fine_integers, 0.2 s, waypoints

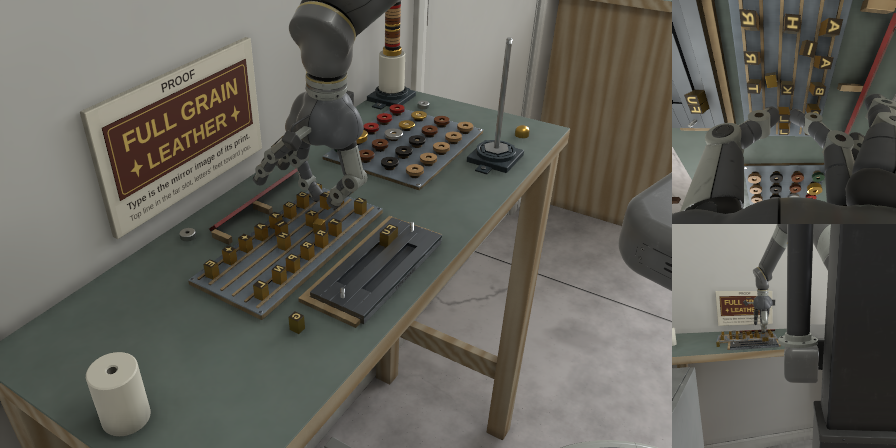R 561 324 56, 6 2 -100, 96 27 6, 11, tips 0 -18 176, 30 109 168, 0 16 178, -30 109 169. Base. Camera -170 885 631, 64 -51 -57, -64 -77 -3
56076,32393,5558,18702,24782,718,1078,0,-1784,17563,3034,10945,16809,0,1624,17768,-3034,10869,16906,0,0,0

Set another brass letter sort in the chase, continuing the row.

53667,32331,7098,18603,24651,1057,0,0,-889,17230,3034,10169,17296,0,316,17235,-3034,10093,17392,1,0,0
